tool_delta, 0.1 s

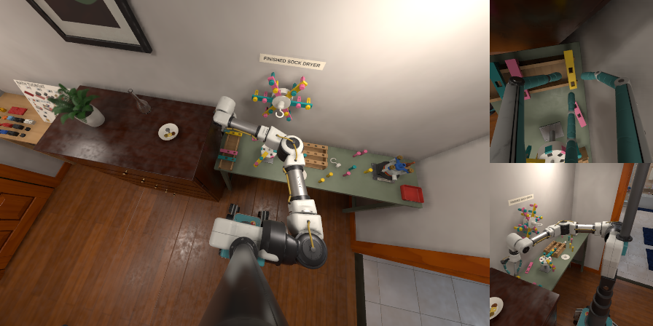R -84 925 602, 3 98 21, 76 -16 63, 45, tips 0 -29 200, 25 14 200, -25 15 200. Base. Camera 1854, 0 93 36, 100 0 0

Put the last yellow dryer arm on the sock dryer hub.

R506497541498494534501t500500500i500501500m500500500 B500500500
